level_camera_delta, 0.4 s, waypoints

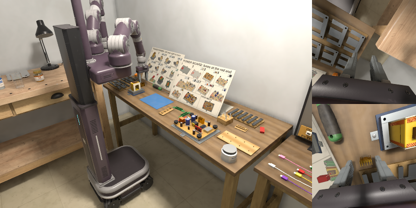R -139 619 1601, 0 100 -1, -84 -1 -55, 56. L -441 521 1736, 0 100 -1, -82 1 58, 34. Base. Camera 678, -2 47 88, 100 5 0

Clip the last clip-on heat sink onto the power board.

R500506501501500500500 L500500500 B500500500
